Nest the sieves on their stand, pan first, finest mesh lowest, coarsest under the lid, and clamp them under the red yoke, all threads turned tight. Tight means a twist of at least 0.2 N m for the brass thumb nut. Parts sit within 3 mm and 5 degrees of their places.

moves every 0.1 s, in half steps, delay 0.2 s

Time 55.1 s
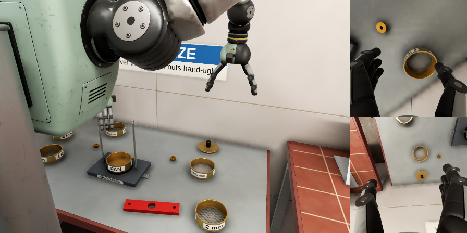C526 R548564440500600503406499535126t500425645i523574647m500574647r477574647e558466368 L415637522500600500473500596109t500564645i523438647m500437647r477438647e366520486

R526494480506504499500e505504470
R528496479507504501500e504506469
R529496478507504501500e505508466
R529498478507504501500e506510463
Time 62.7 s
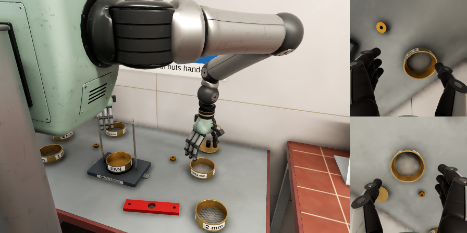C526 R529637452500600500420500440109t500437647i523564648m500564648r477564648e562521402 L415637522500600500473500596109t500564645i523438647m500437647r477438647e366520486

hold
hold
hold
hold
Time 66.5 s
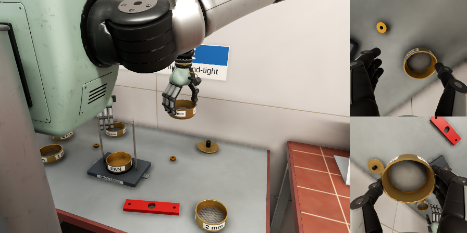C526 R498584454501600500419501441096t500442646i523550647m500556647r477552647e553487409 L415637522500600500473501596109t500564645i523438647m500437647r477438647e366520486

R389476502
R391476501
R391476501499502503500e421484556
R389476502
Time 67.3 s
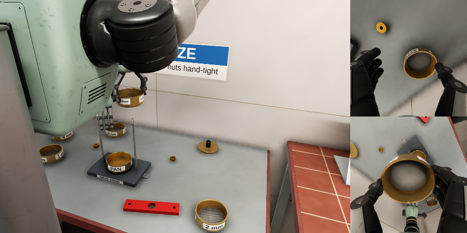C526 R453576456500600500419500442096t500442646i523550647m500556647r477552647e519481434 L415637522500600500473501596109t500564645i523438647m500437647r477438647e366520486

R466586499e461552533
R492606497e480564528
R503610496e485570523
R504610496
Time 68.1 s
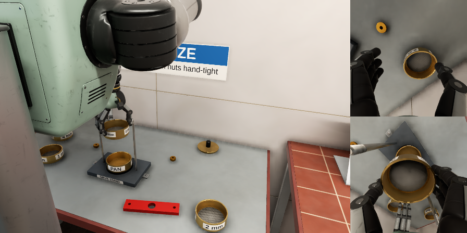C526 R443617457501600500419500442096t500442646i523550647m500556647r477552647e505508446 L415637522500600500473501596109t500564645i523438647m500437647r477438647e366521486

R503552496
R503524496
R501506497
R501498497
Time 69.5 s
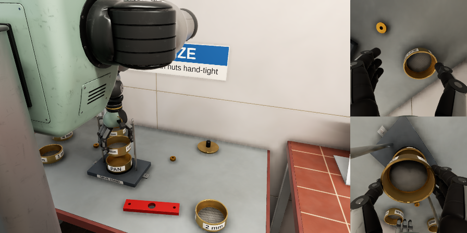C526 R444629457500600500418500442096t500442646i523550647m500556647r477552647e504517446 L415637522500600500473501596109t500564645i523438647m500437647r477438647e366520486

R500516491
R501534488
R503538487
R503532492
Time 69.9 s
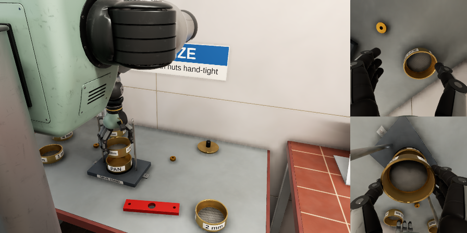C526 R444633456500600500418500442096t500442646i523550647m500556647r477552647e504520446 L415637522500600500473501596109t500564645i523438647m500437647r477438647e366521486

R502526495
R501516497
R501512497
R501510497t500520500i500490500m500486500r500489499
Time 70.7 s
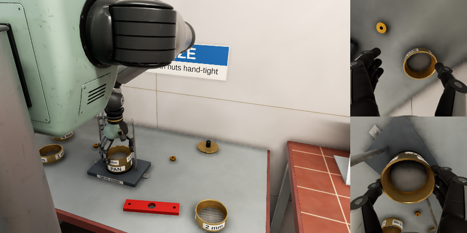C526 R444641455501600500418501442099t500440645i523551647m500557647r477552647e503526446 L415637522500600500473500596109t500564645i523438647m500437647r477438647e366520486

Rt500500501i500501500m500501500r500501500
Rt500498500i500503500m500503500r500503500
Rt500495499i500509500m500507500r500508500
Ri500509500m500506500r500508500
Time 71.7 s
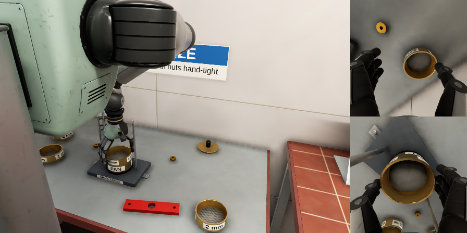C526 R444641455500600500418500442109t500436645i523562647m500562647r477562647e503526446 L415637522500600500473501596109t500564645i523438647m500437647r477438647e366520486

R501446497 L514508524t500504500i500496500m500497500r500496500
R502418499 L521512537m500497500
R504402498 L523514542
R505394497 L520510535503500501500
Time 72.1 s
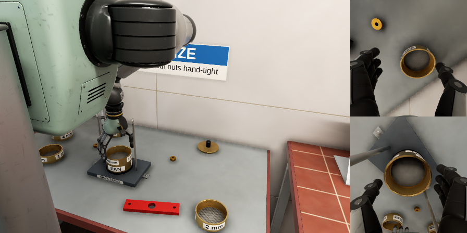C526 R444631455500600500418500442109t500436645i523562647m500562647r477562647e504518446 L417639527500600499473501596115t500567645i523434647m500435647r477435647e372523486

R509396491 L514506522
R532412479e545436482 L506502508
R561434465e564446472
R582462454e582466463
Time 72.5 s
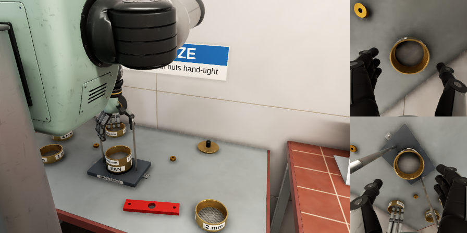C526 R449608452500600500418500442109t500436645i523562647m500562647r477562647e511503444 L420641533500600500473500596117t500568645i523434647m500434646r477434647e379526486

R593482449e592482456
R595492445500500500500e591488449
R592494447
R591502445
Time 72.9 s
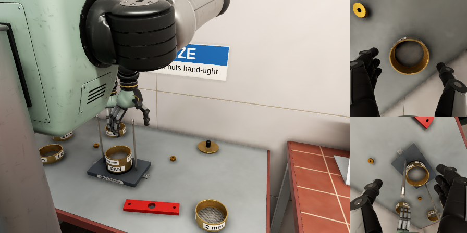C526 R469604441500600500418500442109t500436645i523562647m500562647r477562647e530498434 L421641533500600500473500596117t500568645i523434647m500434646r477434647e379526486

R589512446
R582532445
R571552446e564540441
R555572450
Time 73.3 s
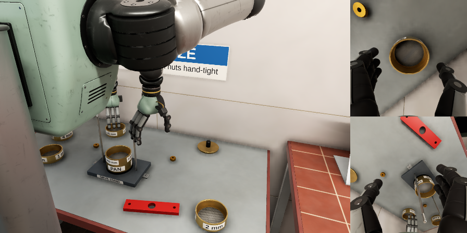C526 R485607431500600500418500442109t500436645i523562647m500562647r477562647e548500420 L420641533500600500473500596117t500568645i523434647m500434646r477434647e379526486

R540584455e540582460
R524590463e527596464
R511590470e518594469
R504572478502500499500e507570479
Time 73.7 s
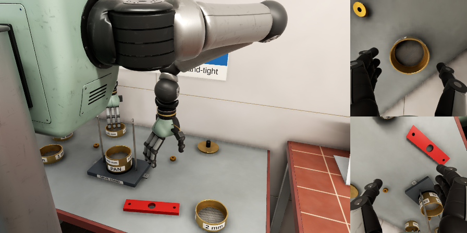C526 R495625422500600500419499442109t500436645i523562647m500562647r477562647e557517410 L421641533500600500473500596117t500568645i523434647m500434646r477434647e379526486

R502548486e502546486
R500524491e499520494
Re499506498
hold
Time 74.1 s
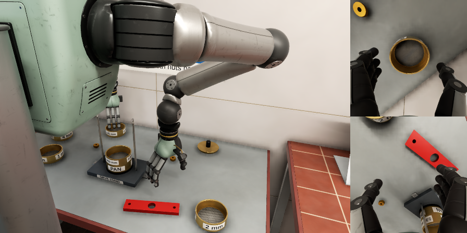C526 R495637419500600500419500442109t500436645i523562647m500562647r477562647e558528407 L421641533500600500473500596117t500568645i523434647m500434646r477434647e379526486

hold
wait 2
R497498499
R496498500
hold
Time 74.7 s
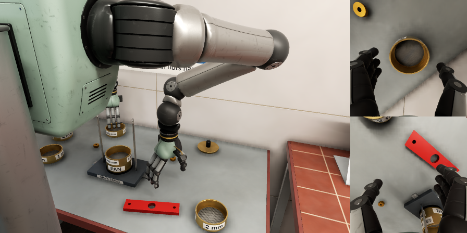C526 R495637419500600500419500442109t500436645i523562647m500562647r477562647e558528407 L421641533500600500473500596117t500568645i523434647m500434646r477434647e379526486

hold
R499500498
hold
L502508499
L506526504500502500500
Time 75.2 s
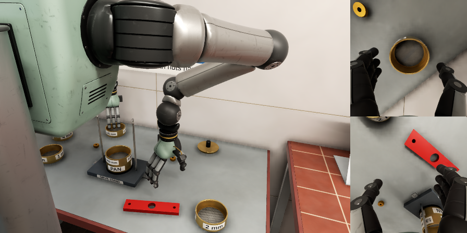C526 R495637419500600500419500442109t500436645i523562647m500562647r477562647e558528407 L421641533500600500473500596117t500568645i523434647m500434646r477434647e379526486

L508540503
L504544500500500500500
L502538499t500495500i500503500m500504500r500503500
L498526496500500500500t500492500i500506500m500507500r500506500
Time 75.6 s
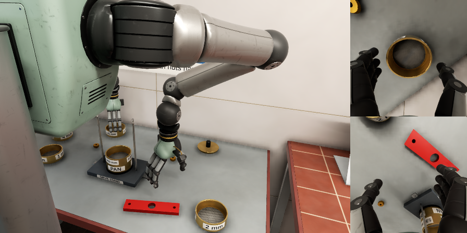C526 R495637419500600500419500442109t500436645i523562647m500562647r477562647e558528407 L422650534500600500474500596116t500568645i523434647m500434646r477434647e385533484

L496514497t500489500i500509500m500510500r500509500
L499504498t500491500i500510500m500511500r500510500
Lt500496500i500511500m500511500r500511500
Lt500507500i500511500m500500501r500511500
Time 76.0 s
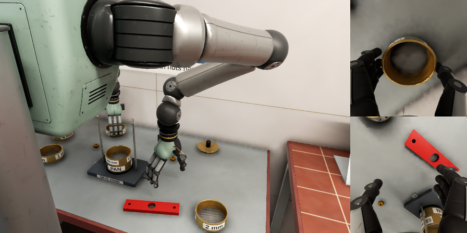C526 R495637419500600500419500442109t500436645i523562647m500562647r477562647e558528407 L422653534500600500474500596099t500559645i523443647m500443646r477443647e387537483

Lt500495502i500501500m500505501r500501500
Lt500480502i500502501m500509501r500502501
Lt500468501i500506501m500515501r500506501
Lt500472500i500509500r500509500
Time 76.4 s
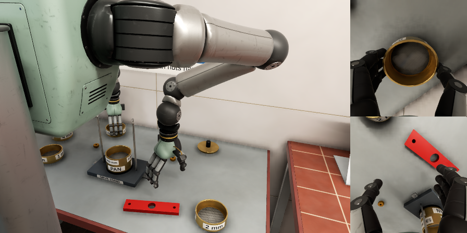C526 R495637419500600500419500442109t500436645i523562647m500562647r477562647e558528407 L422653534500600500474500596098t500560646i523448647m500445647r477449647e387537483

Lt500472498i500515499m500522499r500515499
hold
Li500515500
L498484496i500513500m500521500r500513500
L498460496
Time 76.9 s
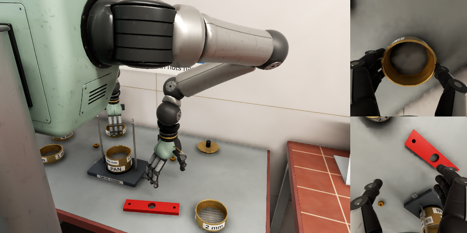C526 R495637419500600500419500442109t500436645i523562647m500562647r477562647e558528407 L422653534500600500474500596096t500558645i523449647m500445646r477450647e387537483

L499430498
L499404494
L502392486
L506390472
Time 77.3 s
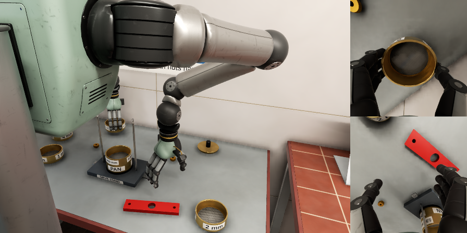C526 R495637419500600500419500442109t500436645i523562647m500562647r477562647e558528407 L422640533500600500474500596096t500558645i523449647m500445646r477449647e381527486

L509398460
L513404446
L516412434
L518422426
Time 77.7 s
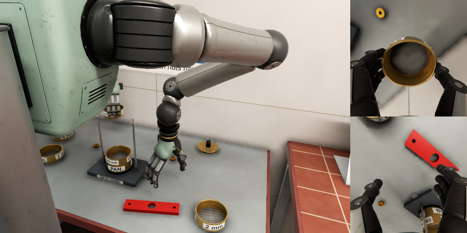C526 R495637419500600500419500442109t500436645i523562647m500562647r477562647e558528407 L424618525500600500474500596096t500558645i523449647m500445646r477449647e371512487

L521430418
L525438411e491462496
L526444409e502456495
L524444405500500500500e505454493
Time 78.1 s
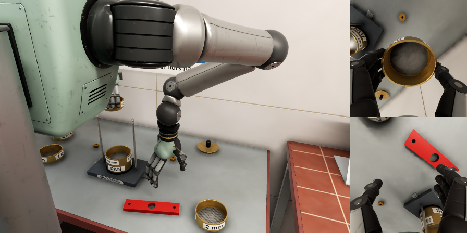C526 R495637419500600500419500442109t500436645i523562647m500562647r477562647e558528407 L429603508500600500474500596096t500558645i523449647m500445646r477449647e365503486

L524444405e515446490
L523446408e520448490
L525446407e520454490
L525444407e526444485
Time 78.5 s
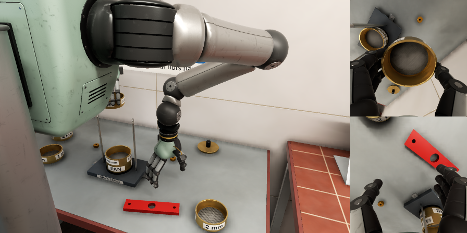C526 R495637419500600500419500442109t500436645i523562647m500562647r477562647e558527407 L434591488500600501474499596096t500558645i523449647m500445646r477449647e367491484

L524444410e529444483
L525446407e533458486
L524466410e537480493
L522502419499500498500e544500498
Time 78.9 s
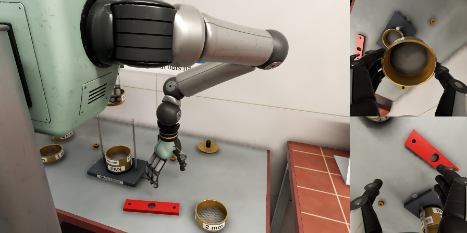C526 R495637419500600500419500442109t500436645i523562647m500562647r477562647e558528407 L439580468499600501474499596096t500558645i523449647m500445646r477449647e373480480

L515546441e547526508
L505582470e540554518
L499602494e531570520
L496608500e523580520
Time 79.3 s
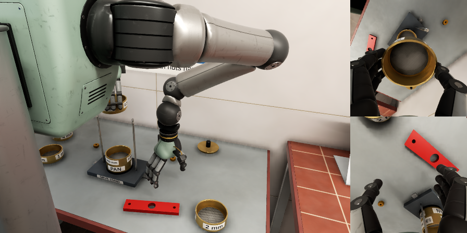C526 R495637419500600500419500442109t500436645i523562647m500562647r477562647e558527407 L443588455499600500473499596096t500558645i523449647m500445646r477449647e383485482

L495604498e518588518
L496604496e518584513
L496588497e514570506
L497562499e512550501
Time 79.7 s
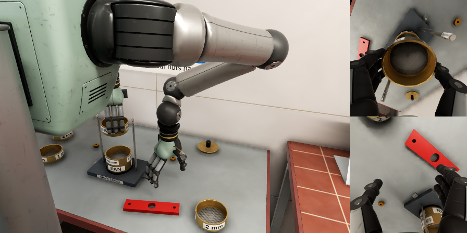C526 R495637419500600500419500442109t500436645i523562647m500562647r477562647e558527407 L443612455500600500473500596096t500558645i523449647m500445646r477449647e388503485

L497536499
L499514498
hold
hold
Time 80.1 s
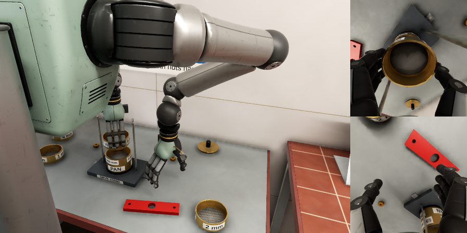C526 R495637419500600500419500442109t500436645i523562647m500562647r477562647e558528407 L443622455500600500473500596096t500558645i523449647m500445646r477449647e390510485

L498514496
L500532496
L500538496
L501532497
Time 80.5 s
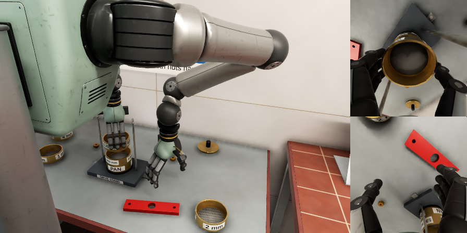C526 R495637419500600500419500442109t500436645i523562647m500562647r477562647e558528407 L443625455500600500473500596096t500558645i523449647m500445646r477449647e390513485

L500524496
L499516498
L497512499
L496510497t500478500i500509500m500516500r500509500
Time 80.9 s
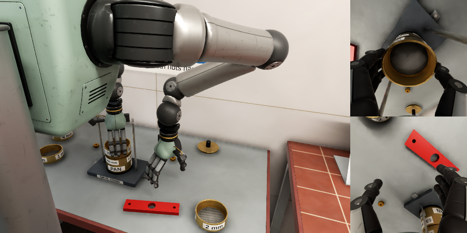C526 R495637419500600500419500442109t500436645i523562647m500562647r477562647e558528407 L444632455500600500473500596096t500558645i523449647m500445646r477449647e392518485

L496506497t500493501i500503500m500505501r500503500
Lt500501500i500499500m500499500r500499500
hold
Li500499500m500499500r500499500
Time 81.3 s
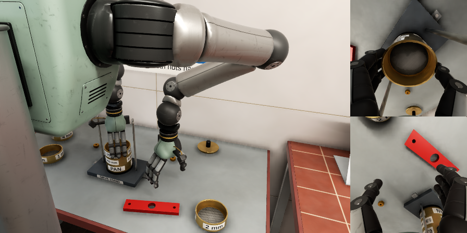C526 R495637419500600500419500442109t500436645i523562647m500562647r477562647e558528407 L443633455500600500473500596100t500561645i523448646m500443646r477448647e391519485

Lt500500501i500499500r500499500
Lt500502500i500497500m500497500r500497500
Lt500505500i500492500m500494500r500491500
Lt500505500i500491500m500494500r500491500
Lt500503500m500497500
Lt500499500
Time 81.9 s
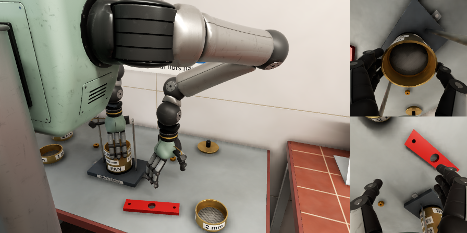C526 R495637419500600500419500442109t500436645i523562647m500562647r477562647e558528407 L443633455500600500473500596111t500565645i523439647m500437646r477439647e392519485

Lt500499500m500501500
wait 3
L500472500t500503500i500497500m500497500r500496500
L498444501i500496500m500496500
L491418500i500497500e487434502
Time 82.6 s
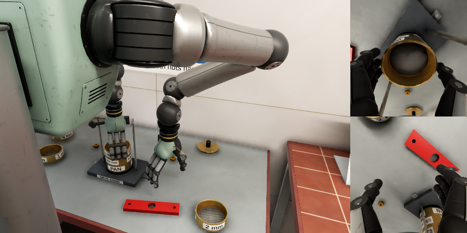C526 R495637419500600500419500442109t500436645i523562647m500562647r477562647e558528407 L443632455500600500473500596110t500565645i523437647m500438646r477438647e391518485

L485402501e476422501
L462404508e445430501
L438422515e420444500
L415454523
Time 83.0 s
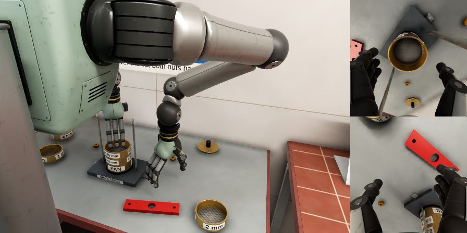C526 R495637419500600500419500442109t500436645i523562647m500562647r477562647e558528407 L440612456500600500473500596117t500568645i523434647m500434646r477434647e384503486

L398488525
L392516526
L395530526
L399536522
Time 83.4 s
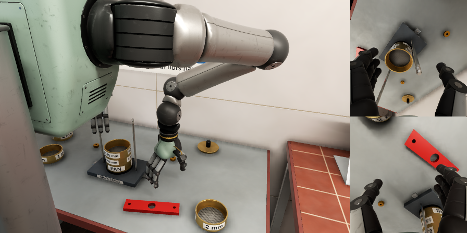C526 R495637419500600500419500442109t500436645i523562647m500562647r477562647e558528407 L420607461501600500473500596117t500568645i523434647m500434646r477434647e361499485

L399538522499500503500e385544468
L399538522e387546459
L400538524e391548448
L398538525e395542439
